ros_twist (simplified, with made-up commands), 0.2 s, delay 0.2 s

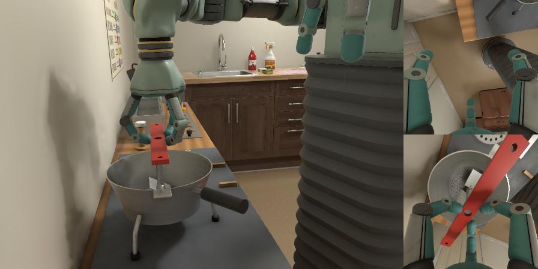R 618 -42 182, 0 1 -100, -94 33 0, 34, tips 0 -25 133, 21 13 132, -21 13 132. L 505 266 353, 0 0 -100, 0 -100 0, 142, tips 0 82 147, 71 -41 147, -71 -41 147. Base. Camera 824 493 362, -46 -84 -28, -87 48 -3

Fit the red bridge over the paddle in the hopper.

right_twist: {linear: {x: 0.000, y: 0.001, z: -0.041}, angular: {x: -0.02, y: 0.05, z: 0.01}}
right_gripper: {position: 0.019}
right_thumb: {thumb_x: 0.000, thumb_y: 0.000, thumb_z: 0.000}
right_index: {index_x: 0.000, index_y: 0.000, index_z: 0.000}
right_middle: {middle_x: 0.000, middle_y: 0.000, middle_z: 0.000}
left_twist: {linear: {x: 0.000, y: 0.000, z: 0.000}, angular: {x: 0.00, y: 0.00, z: 0.00}}
left_gripper: {position: 0.142}
left_thumb: {thumb_x: 0.000, thumb_y: 0.000, thumb_z: 0.000}
left_index: {index_x: 0.000, index_y: 0.000, index_z: 0.000}
left_middle: {middle_x: 0.000, middle_y: 0.000, middle_z: 0.000}
cmd_vel: {linear: {x: 0.000, y: 0.000}, angular: {z: 0.00}}
